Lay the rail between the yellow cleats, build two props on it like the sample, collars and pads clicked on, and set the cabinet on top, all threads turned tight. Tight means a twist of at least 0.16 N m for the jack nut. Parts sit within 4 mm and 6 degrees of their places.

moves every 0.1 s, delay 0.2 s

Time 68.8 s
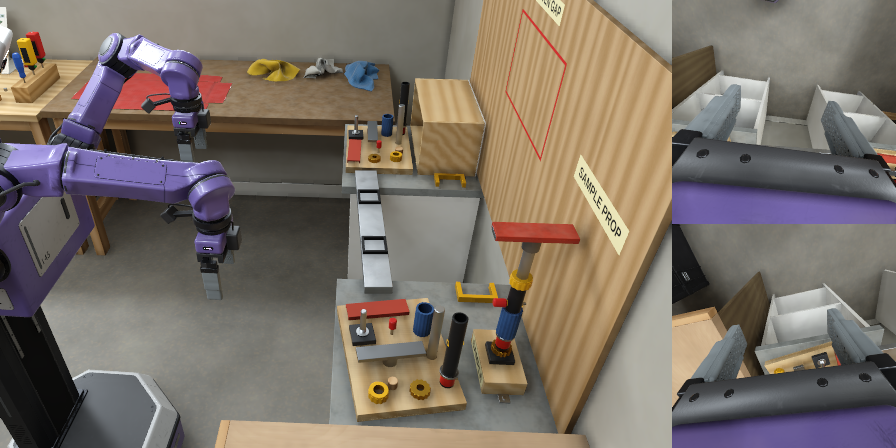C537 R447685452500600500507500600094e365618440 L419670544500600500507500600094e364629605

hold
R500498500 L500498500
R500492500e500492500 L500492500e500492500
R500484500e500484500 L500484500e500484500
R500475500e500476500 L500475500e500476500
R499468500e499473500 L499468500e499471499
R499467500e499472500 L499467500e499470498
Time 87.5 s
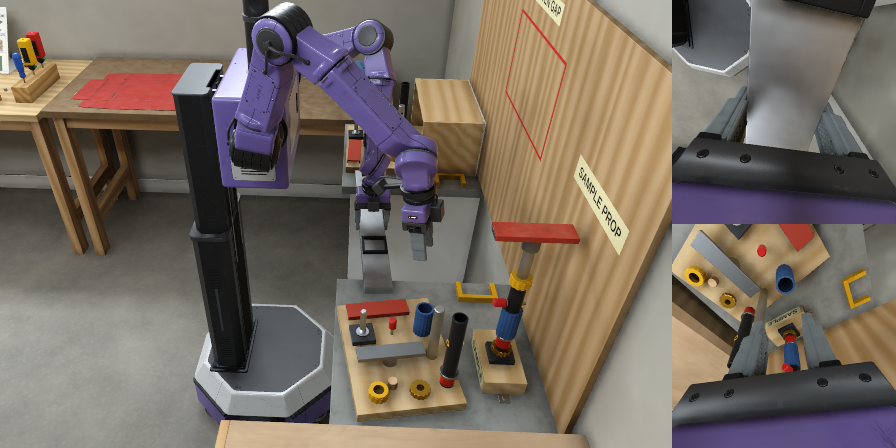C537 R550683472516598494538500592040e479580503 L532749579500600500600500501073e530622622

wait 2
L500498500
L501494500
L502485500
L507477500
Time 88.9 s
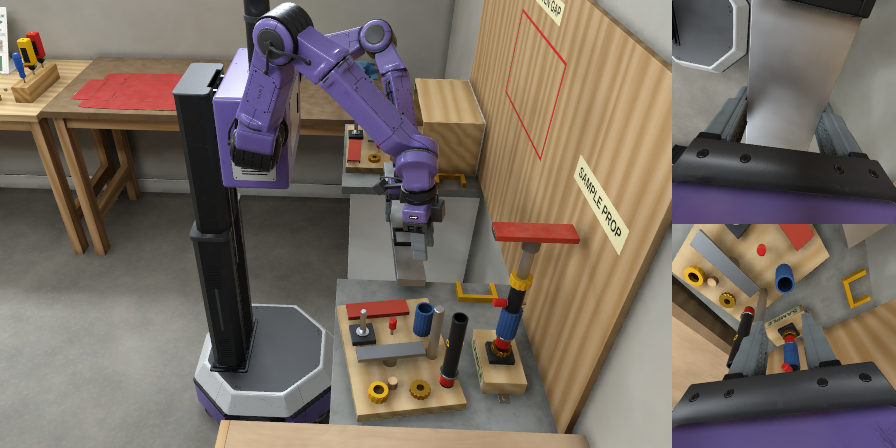C537 R550683472516599494538500592040e478580503 L557740577499600501600501498073e533626633

L566495496
L563497496
L554501497500501499500
L545504497
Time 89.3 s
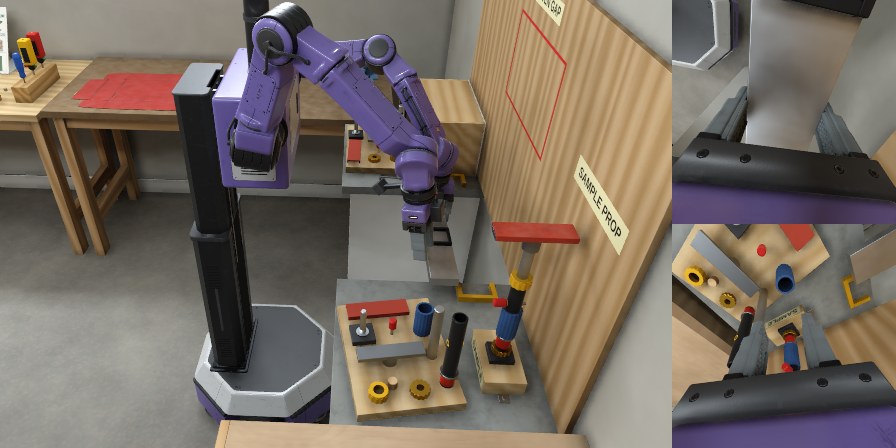C537 R550683472516598493538500592040e478580503 L581739576499600500600501497073e536639631

L537506497
L533507497
L525506497499500499500
L518504498
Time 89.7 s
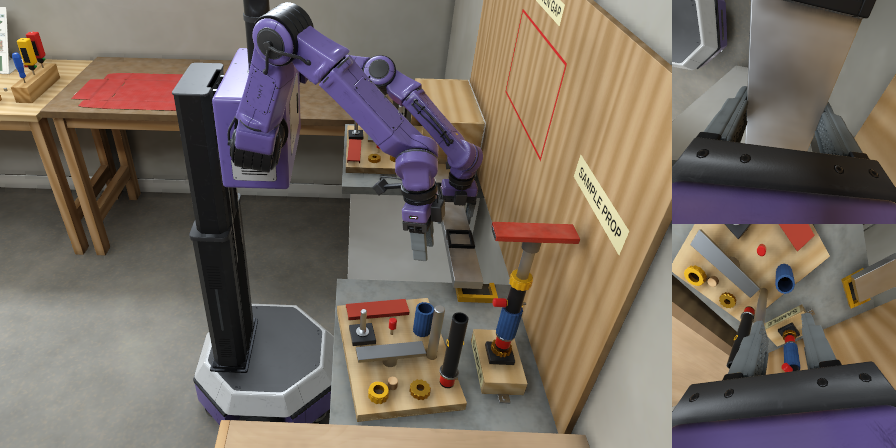C537 R550683472516598493538500592040e478580503 L594741575499600500600501495073e535652624

hold
L504499499
hold
hold
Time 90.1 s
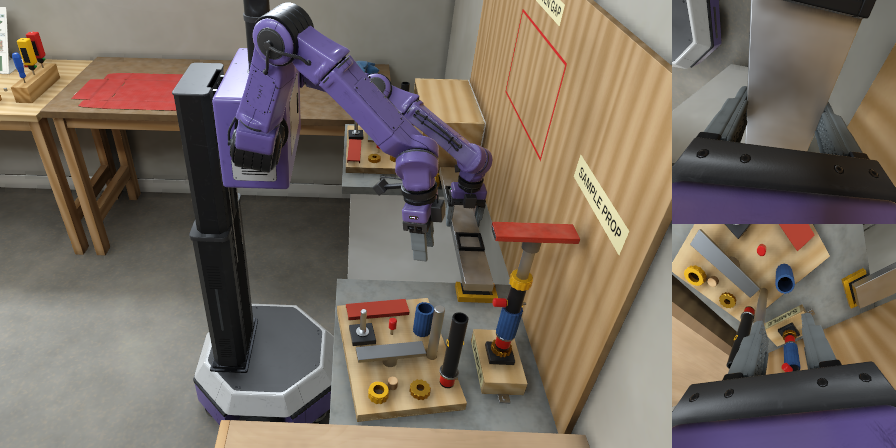C537 R550683472516599494538500592040e478580503 L599743575500600500600500495073e533659619

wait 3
L499499499501500499500
hold
L499501499
L500502500
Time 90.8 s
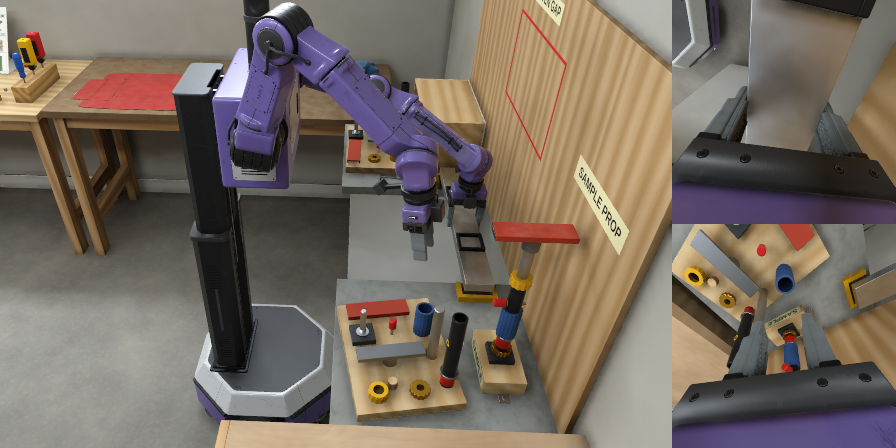C537 R550683472516599494538500592040e479580503 L599743575500600500600500495073e532660618

L500503500
L500504500
L499504500
L499505500
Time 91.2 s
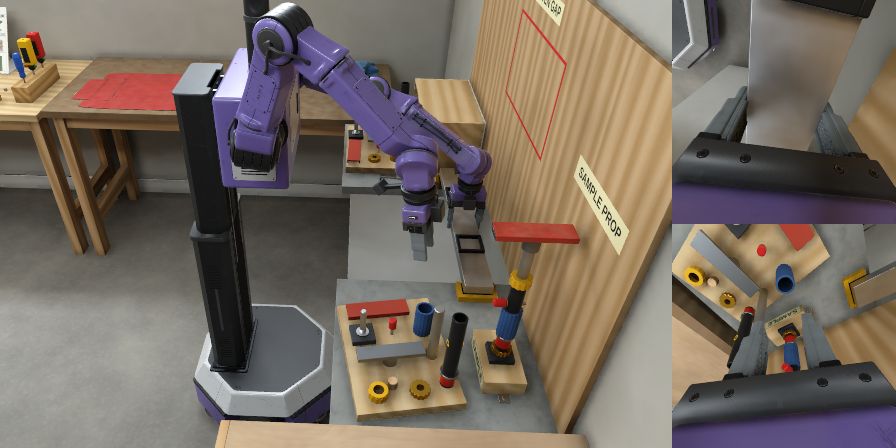C537 R550683472516599494538500592040e479580503 L599744574501600501600499495073e532661617

L499505500
L500505500
L500505500
L500505500
